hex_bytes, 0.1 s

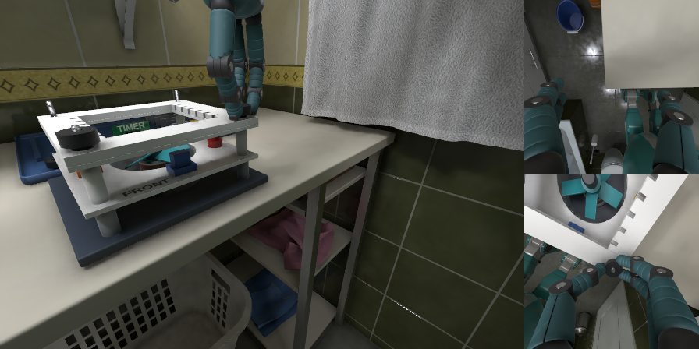R -27 46 286, 1 100 0, 23 0 97, 14, tips 0 -16 145, 12 14 146, -12 16 146. L -394 -7 -41, 0 100 0, 76 0 65, 126, tips 0 75 145, 12 -74 147, -12 -74 147. Base. Head -40 26. Camera 896, 0 44 90, 100 0 0

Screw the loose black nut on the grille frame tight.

8018008058028008F7FFF800800800800800800800800800800800800800800800000800800800800800800800800800800800800800800
